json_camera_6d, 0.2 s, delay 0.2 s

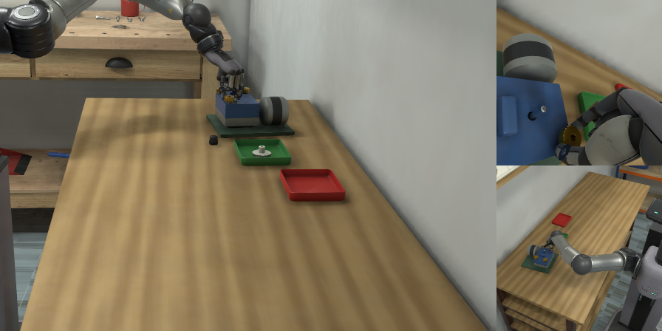R -44 -165 1793, -4 94 35, 81 24 -53, 10, tips 13 23 104, 12 55 105, 6 37 57, -8 34 51. Base. Camera 549, 4 -94 -34
{"arm": {"position": [-0.044, -0.165, 1.793], "rotation": [0.583, -0.263, 0.769, 0.811, 0.236, -0.535], "gripper": 0.010, "thumb": [0.013, 0.023, 0.104], "index": [0.012, 0.055, 0.105], "middle": [0.006, 0.037, 0.057], "ring": [-0.008, 0.034, 0.051]}, "base": [0.000, 0.000, 0.000]}

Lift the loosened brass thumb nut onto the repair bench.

{"arm": {"position": [-0.044, -0.165, 1.792], "rotation": [-0.141, -0.349, 0.927, 0.989, -0.012, 0.146], "gripper": 0.000, "thumb": [0.014, 0.035, 0.101], "index": [0.015, 0.041, 0.101], "middle": [0.006, 0.037, 0.054], "ring": [-0.008, 0.034, 0.049]}, "base": [0.000, 0.000, 0.000]}
